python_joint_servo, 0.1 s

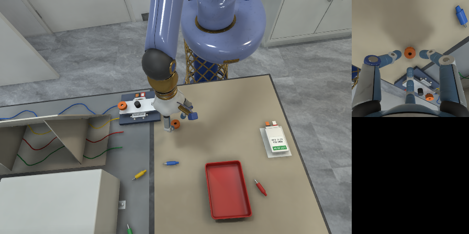R joints 24 33 -3 109 3 38 48, 456 -196 53, 1 0 -100, 24 -97 0, 45, tips 0 -31 147, 27 15 146, -27 15 147. Torso joints 533. Base. Camera 773 -142 620, -49 -7 -87, 6 99 -12
arm.servo_j([0.420, 0.573, -0.052, 1.906, 0.051, 0.659, 0.829])
arm.gripper.move(0.045)
arm.move_thumb(0.000, -0.031, 0.147)
arm.move_index(0.027, 0.015, 0.146)
arm.move_middle(-0.027, 0.015, 0.147)
torso.move(0.533)
base.move(0.000, 0.000, 0.000)

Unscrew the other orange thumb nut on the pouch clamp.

arm.servo_j([0.327, 0.532, -0.192, 1.888, 0.145, 0.735, 1.219])
arm.gripper.move(0.046)
arm.move_index(0.027, 0.015, 0.147)
